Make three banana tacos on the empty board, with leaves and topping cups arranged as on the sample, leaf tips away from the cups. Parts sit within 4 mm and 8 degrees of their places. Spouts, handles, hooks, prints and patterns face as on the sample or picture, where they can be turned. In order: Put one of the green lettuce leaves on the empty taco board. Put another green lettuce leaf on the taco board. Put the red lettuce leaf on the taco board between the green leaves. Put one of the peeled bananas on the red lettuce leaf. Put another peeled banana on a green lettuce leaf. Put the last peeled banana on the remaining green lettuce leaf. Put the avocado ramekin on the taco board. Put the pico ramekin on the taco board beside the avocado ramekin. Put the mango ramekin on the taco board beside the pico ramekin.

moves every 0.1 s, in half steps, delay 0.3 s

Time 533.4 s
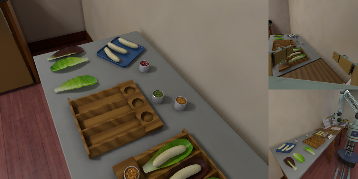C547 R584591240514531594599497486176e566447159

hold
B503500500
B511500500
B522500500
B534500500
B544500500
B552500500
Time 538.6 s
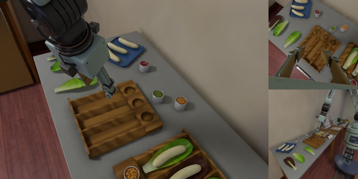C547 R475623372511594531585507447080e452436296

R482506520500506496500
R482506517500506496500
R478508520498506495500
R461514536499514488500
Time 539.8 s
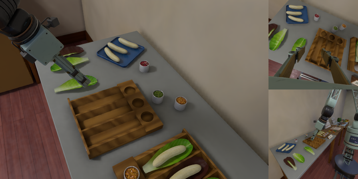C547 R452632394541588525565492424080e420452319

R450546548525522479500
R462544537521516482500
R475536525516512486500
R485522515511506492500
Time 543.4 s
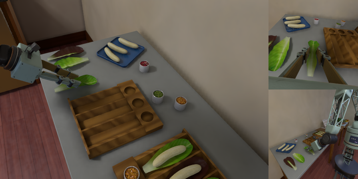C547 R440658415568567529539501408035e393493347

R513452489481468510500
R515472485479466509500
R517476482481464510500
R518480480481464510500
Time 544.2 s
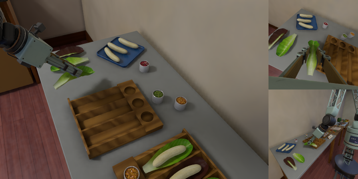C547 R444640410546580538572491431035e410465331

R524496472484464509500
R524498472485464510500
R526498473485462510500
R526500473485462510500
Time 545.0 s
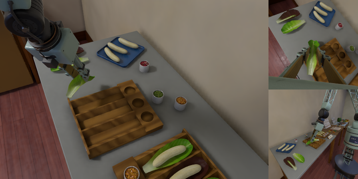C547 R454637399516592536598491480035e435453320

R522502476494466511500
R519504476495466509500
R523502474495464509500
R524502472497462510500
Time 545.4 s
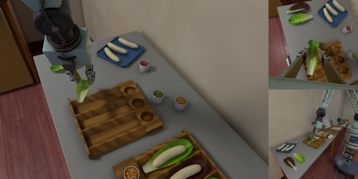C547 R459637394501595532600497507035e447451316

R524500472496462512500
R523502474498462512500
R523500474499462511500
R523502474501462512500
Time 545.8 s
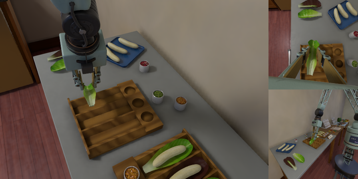C547 R463637388487595529594503533035e457451314

R522500476501462512500
R522500476501460512500
R522500476502462510500
R522500476503462511500
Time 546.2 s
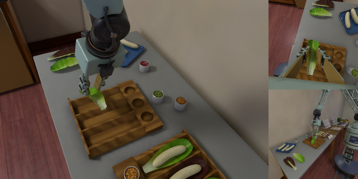C547 R467637383472593523581510557035e469453313

R522500476505462512500
R522500476504462514500
R522502476505462512500
R521502477505462512500
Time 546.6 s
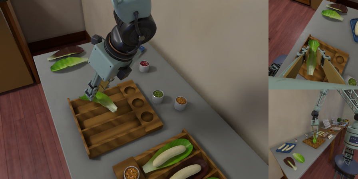C547 R472637378460591515561514578035e478457313

R519500476505462512500
R521500477504464514500
R521502477504464514500
R522500476504462514500
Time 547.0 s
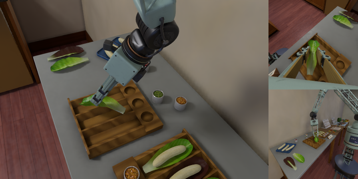C547 R477637373450586507537514592035e487462314

R519500476507462513500
R518502478507464513500
R519502476504464514500
R519502476503464515500
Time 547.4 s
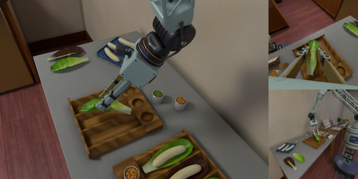C547 R481637368442581496510512599035e494469316

R521502477505462516500
R519506476505462516500
R518506478502464517500
R518508480501470514500
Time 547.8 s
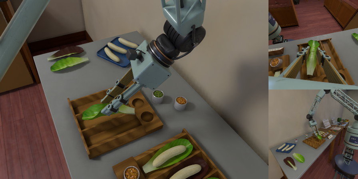C547 R485637363437576483483508598035e500476319

R517510482500476513500
R511512483500484509500
R507514490499490506500
R503510495
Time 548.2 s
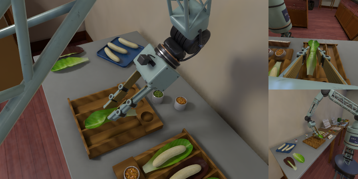C547 R489638358434569470460501592035e504485323

hold
hold
hold
hold
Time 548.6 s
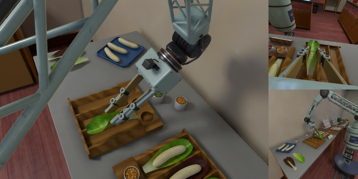C547 R491641356434567466454500589035e506490326

R500506500
R500514500
R499528502
R499540502
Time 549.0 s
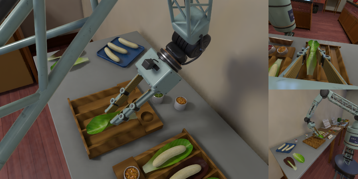C547 R491641356434567466454500589035e506491326

R499548502
R500546500
R500538500
R500528500
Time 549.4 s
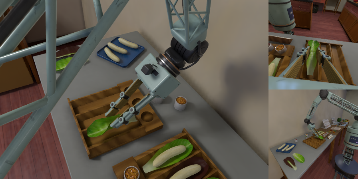C547 R490647357434566466454500589035e507494328

R500516500
R500508500
hold
hold
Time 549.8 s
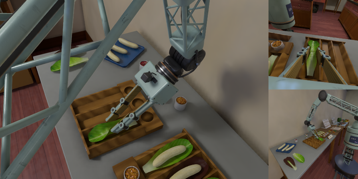C547 R490654357433566466454500589035e509501330

R500500500500500500540
R500500500500500500540
R500502500500500500540
R500500500500500500540
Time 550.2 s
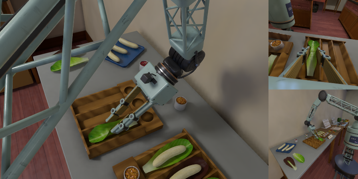C547 R490655357434567466454500589035e509501330

R500500500500500500530
hold
hold
hold
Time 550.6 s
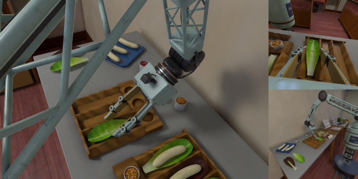C547 R490655357434566466454500589071e509501330

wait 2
R500486500
R499466502500498500500
R492442511500488500500
R482430522500478500500
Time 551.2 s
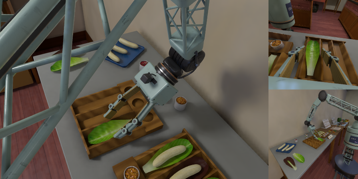C547 R490655357434566466454500589080e509501330

R471444532498468499500
R469466533498462499500
R469486538497458501500
R467492537498458504500
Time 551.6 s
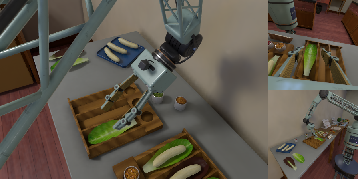C547 R488643359437567460446500584080e504495330

R467498537499458502500
R466500538497460501500
R466500538498460499500
R468504539500460500500
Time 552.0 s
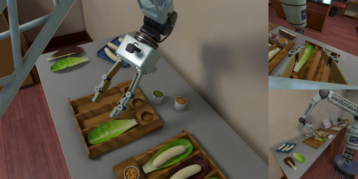C547 R482640367451567444425500566080e490497339

R469502538500458500500
R469502538500460500500
R469502538498460499500
R469502538498460499500
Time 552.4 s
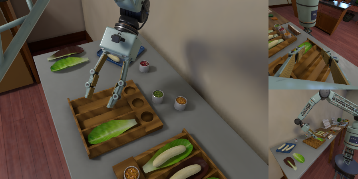C547 R476640375469567432409500542080e476503348

R468502539500460500500
R467502537500460500500
R469502538500460500500
R468502539500458500500
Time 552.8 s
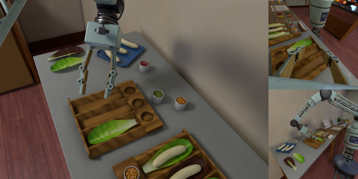C547 R469640383489566426401500514080e461509355

R469502538501458498500
R469502538501460498500
R469500538499460497500
R468500539499460497500
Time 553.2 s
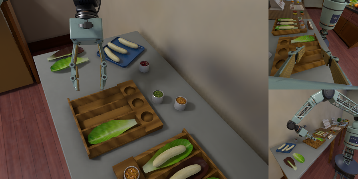C547 R463640391510566425401499486080e446513360

R468502539501458498500
R470502539500458500500
R470502539500458500500
R468502539501460498500
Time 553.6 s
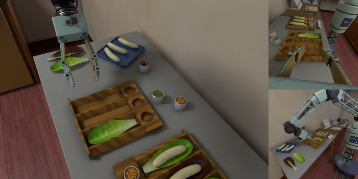C547 R457640399531565431409500459080e431516362

R466500538503460499500
R468500539503458499500
R469500540503458499500
R468502539503460499500
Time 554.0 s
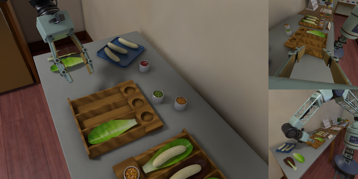C547 R450640407549565442424500435080e417516361

R469500538500460500500
R468500539500458500500
R469500540502458501500
R468500539502458501500
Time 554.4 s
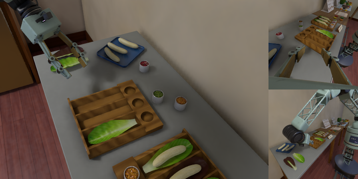C547 R444641415564565459446500416080e405513359

R469500538502460501500
R466502538503460499500
R468500539503460499500
R468500539502458501500
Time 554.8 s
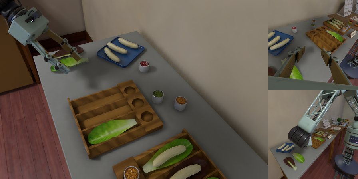C547 R438641423573565478472499404080e396509356

R468502539501458503500
R468504539502460501500
R468506539502460501500
R468508539502460501500
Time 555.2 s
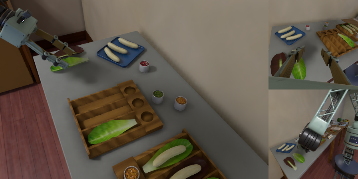C547 R431641432577564500500499400080e389504352

R470512539501458503500
R470516536501460503500
R475518530501466503500
R481518524502476501500
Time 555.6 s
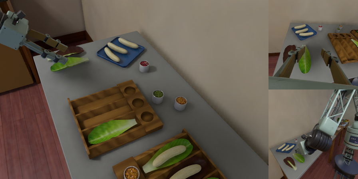C547 R424642440574564521528499404080e385500349

R486516518502486501500
R492514511
hold
hold
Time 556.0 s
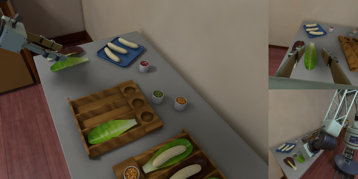C547 R419646446568564536547499412080e384498347

R500500500499498502500
hold
hold
R507506504500500500497
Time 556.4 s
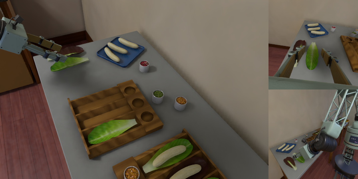C547 R419647447567564537549500413080e383499348

R516514508
R529532513
R534546516502500501500
R528548515
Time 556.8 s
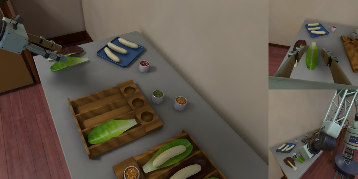C547 R419648447566565537549499413080e384499348

R516538508
R504524502
R500516500
hold
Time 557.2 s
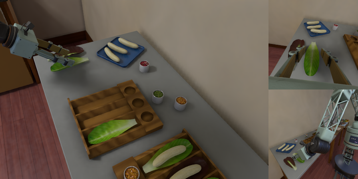C547 R426657451566565537549500413077e387505352

hold
hold
R499502502500500500460
R499504502500500500460
R500504500500500500460
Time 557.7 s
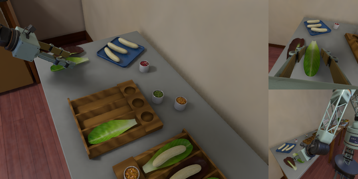C547 R426659451566565538549500413077e387508353

R500502500500500500466
R500500500
hold
hold
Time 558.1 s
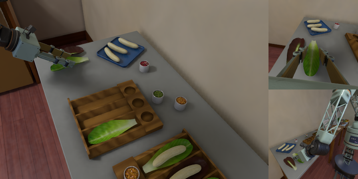C547 R426660451566565537549500413049e387508353

hold
hold
R500498500
R500484500
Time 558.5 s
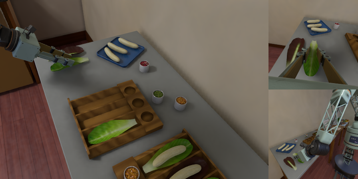C547 R426660451566565537549500413036e387508353

R501466498
R503432495
R509408487
R527406462
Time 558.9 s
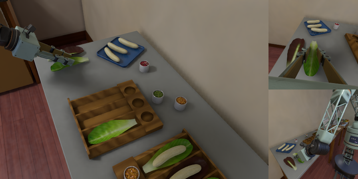C547 R426658451566565538549500413036e387508353

R545428438
R558460420498504499500
R568480411
R570496408
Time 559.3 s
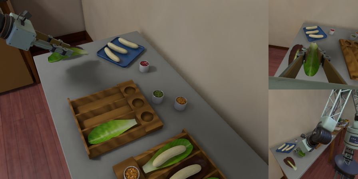C547 R429641446566565538550501413036e390493347

R570500406498504499500
R570500408498506499500
R572500407
R570500406496506498500
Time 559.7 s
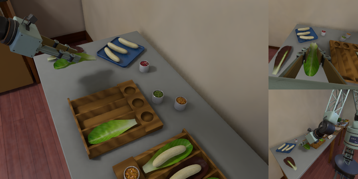C547 R442637428566565539550502413036e397480340

R570502403
R570504406
R569506410496506498500
R556510425
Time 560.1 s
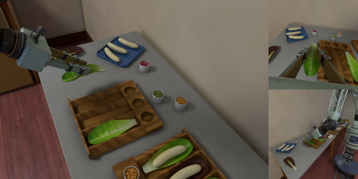C547 R456637408566565538548502412036e405472336

R540514446
R523516469
R511516488
R504510497
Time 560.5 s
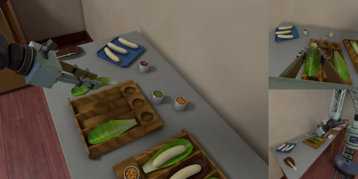C547 R468638392567565537547501412036e413468334

hold
hold
hold
R500508500
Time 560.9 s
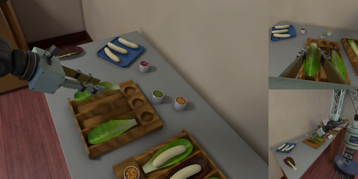C547 R470640389568565536546500411036e415470335

R500516500
R500530500
R501540498
R501546498
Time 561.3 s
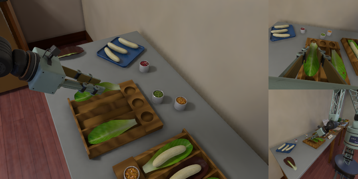C547 R470641389568565535546500411036e415470336

R498546499
R498536499
R498528499
R500516500
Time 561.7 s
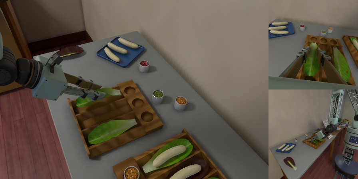C547 R470649389568565535546500411036e414477341

R500510500
hold
hold
hold
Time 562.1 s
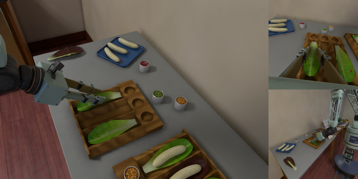C547 R470654389568564535546500411036e414483345

R500500500500500500540
R500500500500500500540
R500500500500500500540
R500500500500500500540
R500500500500500500531
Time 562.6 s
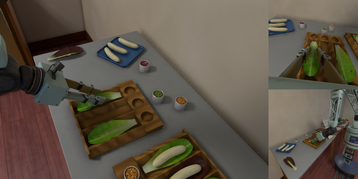C547 R470655389568564535546500411036e414483345

hold
hold
hold
R500498500
